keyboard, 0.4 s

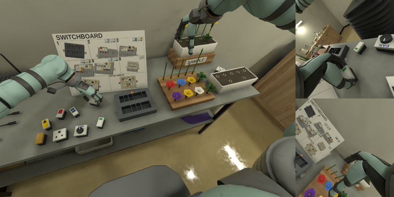R 135 226 408, 0 100 0, -30 0 95, 81, tips 13 -10 103, 18 89 104, 3 90 105. L -244 496 342, 0 100 0, -98 0 20, 40, tips 13 -13 105, 18 -65 105, 3 -66 105. Base. Camera 552, 3 80 59, 100 -4 0

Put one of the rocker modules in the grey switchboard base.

L> d1 r1 s1 q1 x15
